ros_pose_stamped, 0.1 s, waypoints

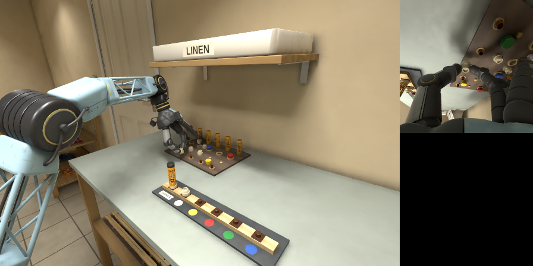R 697 276 63, 21 -27 -94, 86 51 4, 15, tips 0 -22 176, 30 114 166, 0 16 178, -30 112 167. Camera 358 -481 416, 48 81 -33, 85 -52 -5
pose: {position: {x: 0.6966, y: 0.2755, z: 0.0635}, orientation: {x: 0.492, y: 0.853, z: -0.066, w: 0.160}}
gripper: {position: 0.0154}
thumb: {thumb_x: 0.0000, thumb_y: -0.0223, thumb_z: 0.1759}
index: {index_x: 0.0303, index_y: 0.1142, index_z: 0.1659}
middle: {middle_x: 0.0000, middle_y: 0.0164, middle_z: 0.1777}
ring: {ring_x: -0.0303, ring_y: 0.1118, ring_z: 0.1673}

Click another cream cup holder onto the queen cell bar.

pose: {position: {x: 0.6772, y: 0.2204, z: 0.0683}, orientation: {x: 0.493, y: 0.853, z: -0.067, w: 0.159}}
gripper: {position: 0.0004}
thumb: {thumb_x: 0.0000, thumb_y: -0.0186, thumb_z: 0.1749}
index: {index_x: 0.0303, index_y: 0.1140, index_z: 0.1661}
middle: {middle_x: 0.0000, middle_y: 0.0104, middle_z: 0.1760}
ring: {ring_x: -0.0303, ring_y: 0.1096, ring_z: 0.1688}
